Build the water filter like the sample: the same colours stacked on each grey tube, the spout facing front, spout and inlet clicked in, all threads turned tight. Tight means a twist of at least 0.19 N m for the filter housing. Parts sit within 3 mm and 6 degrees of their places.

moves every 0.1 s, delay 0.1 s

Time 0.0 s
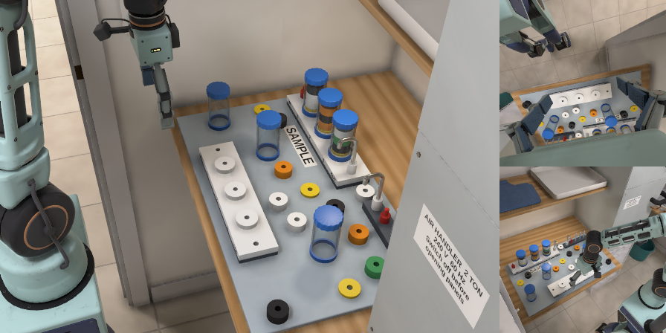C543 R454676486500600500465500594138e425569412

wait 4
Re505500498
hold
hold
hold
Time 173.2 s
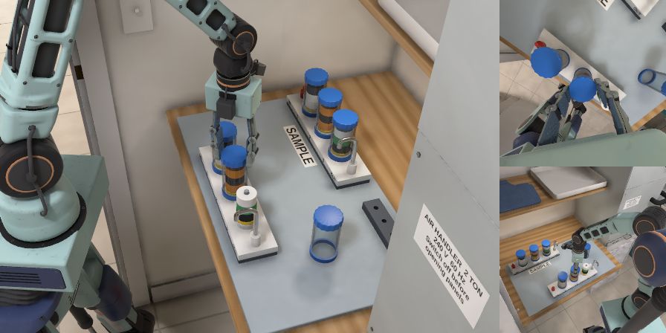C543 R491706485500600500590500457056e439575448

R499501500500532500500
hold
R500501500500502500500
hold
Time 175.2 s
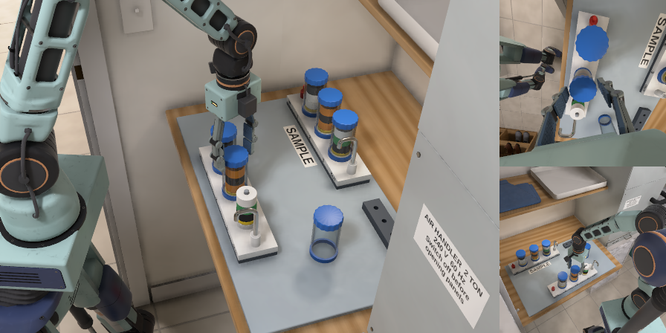C543 R491706485500600500566500575068e442575443

R500501500500445500500
R500500500500444500500
R500499500500444500500
R500500500500444500500
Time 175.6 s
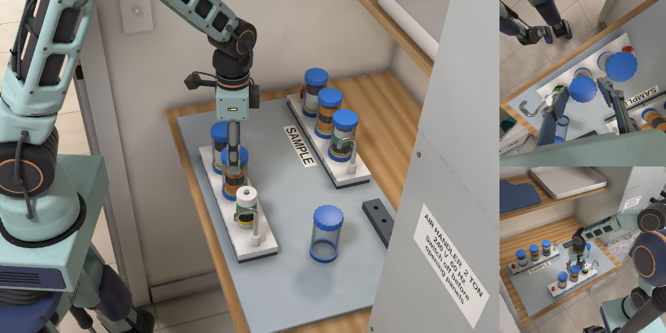C543 R491706485500600500488500599068e445576440

R500501500500445500500
R500500500500445500500e510504487
R500500500500445500500
R500500500500444500500
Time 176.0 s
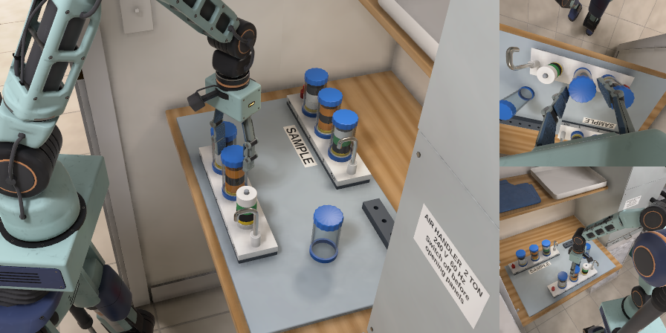C543 R491706485500600500419500558068e448577435

R500500500500444500500
R500500500500445500500
R500500500500444500500
R500500500499445500500e515509483
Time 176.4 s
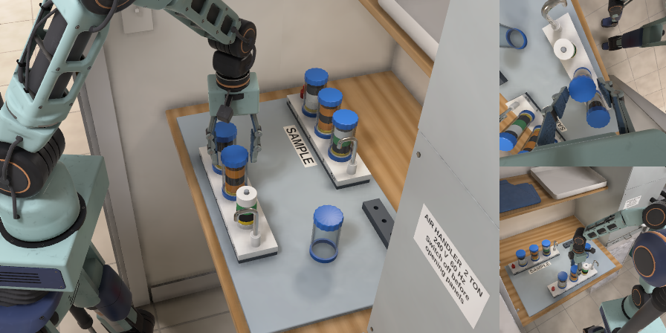C543 R491706485500600500402500478068e452579430

R500500500500445500500
R500501500500444500500
R500501500500445500500
R500500500500445500500
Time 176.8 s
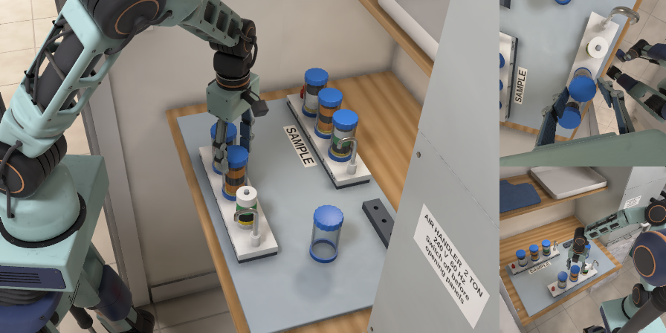C543 R491706485500600500451500413068e459583422

R500500500500445500500
R500500500500444500500
R500500500500444500500
R500500500500448500500e517521482
